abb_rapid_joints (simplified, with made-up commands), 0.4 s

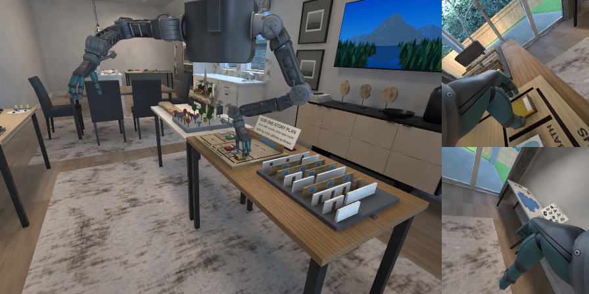R joints 78 110 -97 128 -116 39 -151, 391 -471 1207, 0 0 -100, 100 -1 0, 96, tips 15 -12 123, 21 106 124, 4 106 125, -13 107 122. L joints -3 35 -97 107 -30 -101 142, 62 146 880, 0 -1 -100, -73 -68 0, 55, tips 15 -12 124, 24 -81 125, 6 -82 125, -10 -40 65. Torso joints 618. Base. Camera 1198 328 1366, -90 -24 -37, -26 97 2
T_ROB_R: MoveAbsJ [78.2,110.2,-96.6,127.8,-115.5,39.4,-150.8], v10, fine, tool0;
T_ROB_R: g_MoveTo 96.0;
T_ROB_R: Set_thumb [15.0,-12.0,123.1];
T_ROB_R: Set_index [21.1,105.7,124.2];
T_ROB_R: Set_middle [4.0,106.3,125.3];
T_ROB_R: Set_ring [-12.5,106.7,121.6];
T_ROB_L: MoveAbsJ [-3.0,35.3,-96.7,107.3,-30.5,-101.4,141.9], v10, fine, tool0;
T_ROB_L: g_MoveTo 54.6;
T_ROB_L: Set_thumb [15.0,-12.2,124.3];
T_ROB_L: Set_index [24.1,-81.5,125.1];
T_ROB_L: Set_middle [6.2,-82.2,125.0];
T_ROB_L: Set_ring [-9.8,-40.0,65.5];
Set_torso [618.1];
Set_base [0.0,0.0,0.0];

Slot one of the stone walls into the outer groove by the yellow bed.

T_ROB_L: MoveAbsJ [0.6,44.9,-94.9,122.6,-28.7,-104.8,136.6], v200, fine, tool0;
T_ROB_L: g_MoveTo 54.7;
T_ROB_L: Set_thumb [15.1,-12.3,124.3];
T_ROB_L: Set_index [24.1,-81.7,125.2];
T_ROB_L: Set_middle [6.3,-81.9,125.0];
T_ROB_L: Set_ring [-9.8,-39.9,65.8];
Set_base [0.2,-0.2,0.0];
